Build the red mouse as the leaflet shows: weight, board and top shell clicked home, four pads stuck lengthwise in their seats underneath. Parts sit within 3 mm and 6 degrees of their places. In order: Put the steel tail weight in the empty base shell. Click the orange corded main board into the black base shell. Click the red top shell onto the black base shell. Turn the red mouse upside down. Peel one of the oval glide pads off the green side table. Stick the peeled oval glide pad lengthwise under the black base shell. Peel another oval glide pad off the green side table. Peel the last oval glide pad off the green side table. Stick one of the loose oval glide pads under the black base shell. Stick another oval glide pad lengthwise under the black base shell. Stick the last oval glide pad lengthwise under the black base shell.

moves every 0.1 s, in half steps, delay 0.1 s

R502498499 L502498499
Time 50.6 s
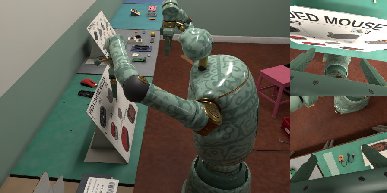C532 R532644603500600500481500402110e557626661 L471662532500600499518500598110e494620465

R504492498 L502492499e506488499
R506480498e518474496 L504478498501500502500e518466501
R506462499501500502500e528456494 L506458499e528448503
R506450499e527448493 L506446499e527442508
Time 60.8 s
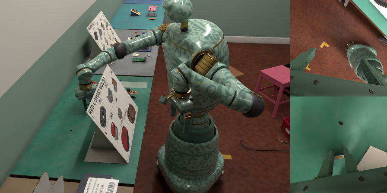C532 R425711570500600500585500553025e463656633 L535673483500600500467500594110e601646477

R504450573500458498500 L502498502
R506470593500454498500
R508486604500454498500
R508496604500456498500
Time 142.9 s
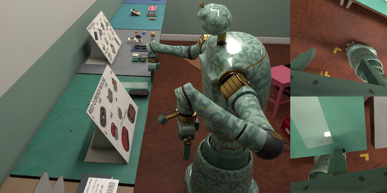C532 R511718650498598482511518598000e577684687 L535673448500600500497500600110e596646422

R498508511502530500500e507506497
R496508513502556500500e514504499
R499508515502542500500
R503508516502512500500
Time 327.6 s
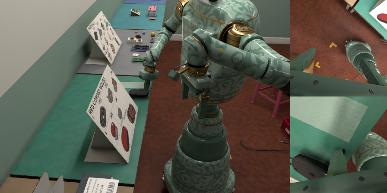C532 R501718622483598488581521555000e540643693 L540628447500600500470500595110e608595439

R523510510502458496500
R525510512502458496500
R525510514504458496500
R523510516504458496500
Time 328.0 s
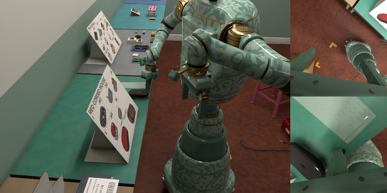C532 R503718623486598484564521574000e537638695 L540628446500600500470500595110e608595439

R523510518502458496500
R522510520502456496500
R520510522504458496500
R518510526504458498500
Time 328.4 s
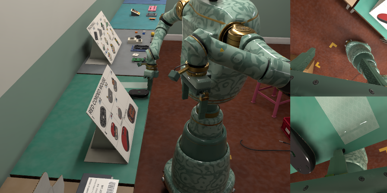C532 R506718625492598480535521591000e535633698 L540628446500600500470500595110e608595439

R516510529504464498500
R513508531504474498500
R511508533504484498500
R509508531
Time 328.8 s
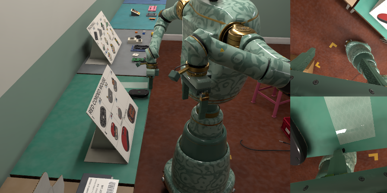C532 R508718629497598480513521597000e533628699 L540628446500600500470500595110e608595439

R507508531
R505508531
R506508529
R504508526
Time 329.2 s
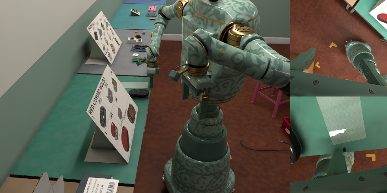C532 R509718633497598479512521597000e533624701 L540628446500600500470500595110e608595439

hold
R503508514
hold
hold
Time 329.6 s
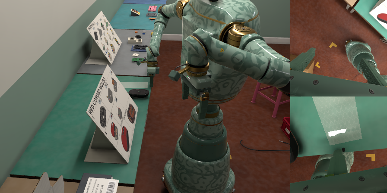C532 R509718635497598479512521597000e533622702 L540628446500600500470500595110e608595439

hold
R501506506
R502504502
R502500500
